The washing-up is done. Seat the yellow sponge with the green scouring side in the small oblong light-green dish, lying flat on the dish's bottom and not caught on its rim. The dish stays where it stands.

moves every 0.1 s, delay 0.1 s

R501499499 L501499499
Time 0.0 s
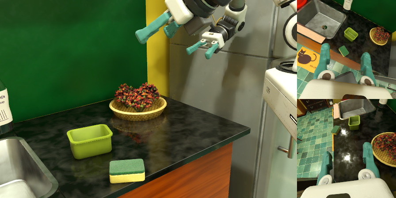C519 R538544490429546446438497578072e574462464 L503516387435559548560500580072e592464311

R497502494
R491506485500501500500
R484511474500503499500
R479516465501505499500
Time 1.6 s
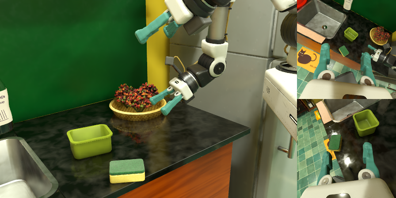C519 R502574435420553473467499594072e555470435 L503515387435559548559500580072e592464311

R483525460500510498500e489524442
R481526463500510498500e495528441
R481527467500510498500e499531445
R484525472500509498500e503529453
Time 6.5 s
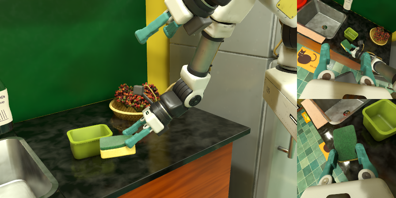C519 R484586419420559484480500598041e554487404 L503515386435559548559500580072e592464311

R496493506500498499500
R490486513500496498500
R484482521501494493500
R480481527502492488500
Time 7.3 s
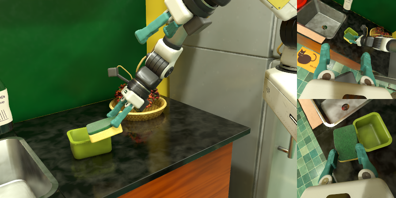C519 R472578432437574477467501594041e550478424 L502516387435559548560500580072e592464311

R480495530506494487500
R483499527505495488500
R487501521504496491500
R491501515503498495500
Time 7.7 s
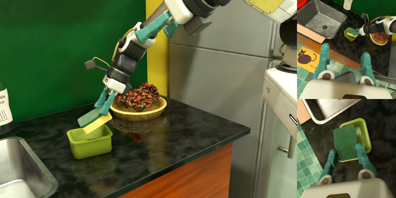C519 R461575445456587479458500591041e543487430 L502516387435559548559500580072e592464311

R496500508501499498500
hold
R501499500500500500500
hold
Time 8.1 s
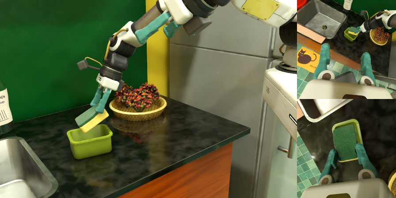C519 R459576448459589480456500590041e542489430 L502516387435559548559500580072e592464311

hold
hold
hold
R499506500501500499500
R497514499501501498500
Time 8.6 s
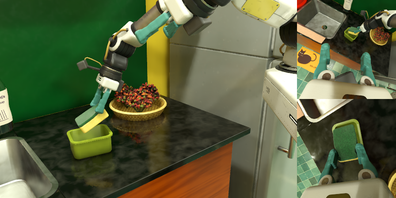C519 R459576448459589480456500590041e542489430 L502516387435559548559500580072e592464311

R496520498501501497500
R495522498502501496500
R494522498502500496500
R494519498
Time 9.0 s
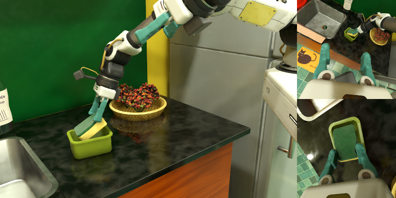C519 R456585447464592483457500590041e538500429 L502516387435559548559500580072e592464311

R496515499501500499500
R497512499
R497508499
R498505499
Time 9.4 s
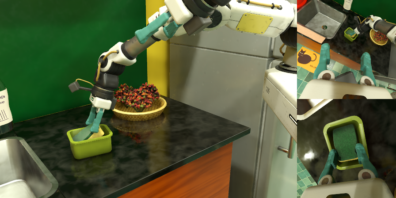C519 R454592446466593484457500590041e536506430 L503516387435559548559500580072e592464311

hold
hold
R501499500
hold
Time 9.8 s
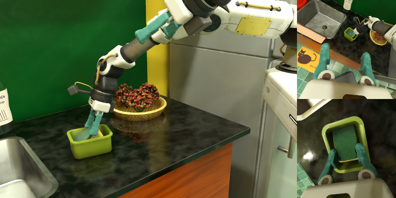C519 R454593446466593484457500590041e536506430 L502516387435559548559500580072e592464311

hold
hold
R501499500500500501531
hold
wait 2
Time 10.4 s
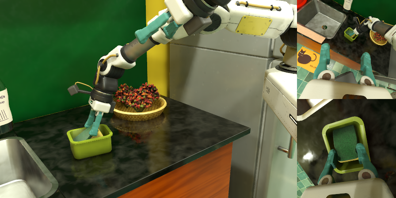C519 R454593446465592484457499590063e536506430 L503516387435559548559500580072e592464311

hold
hold
R501492501499500501500
R502479501498500503500
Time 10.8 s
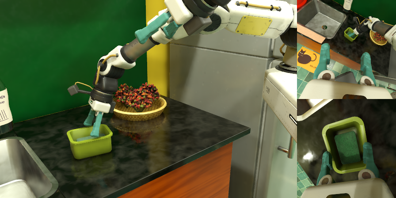C519 R454593446465592484457500590072e536506430 L502516387435559548559500580072e592464311

R504470502496500508500
R507467502494500513500
R510468504493500516500
R513469505493500517500
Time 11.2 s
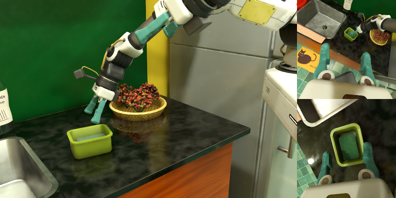C519 R456579447450583477458500591072e541490434 L503516387435559548560500580072e592464311

R514472506493500515500
R515477506495500512500
R511485505497499508500
R506493502498499503500
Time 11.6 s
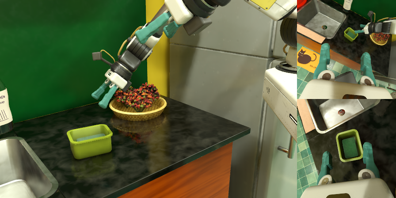C519 R461569450436571471458499591072e547479440 L503515387435559548560500580072e592464311

hold
hold
hold
hold
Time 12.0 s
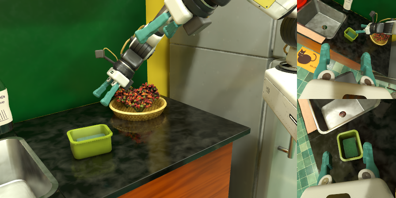C519 R461569450436571470457500590072e547479440 L502516387435559548560500580072e592464311

hold
hold
hold
hold
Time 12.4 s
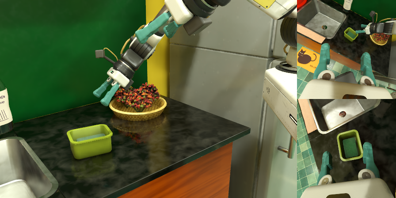C519 R461569450436571470457500590072e547479440 L503516387435559548560500580072e592464311

hold
hold
hold
hold
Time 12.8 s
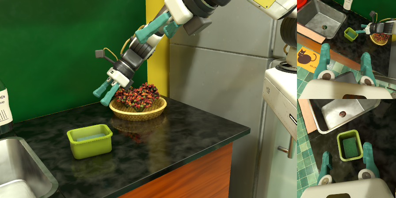C519 R461569450436571470457500590072e547479440 L502516387435559548560500580072e592464311

done
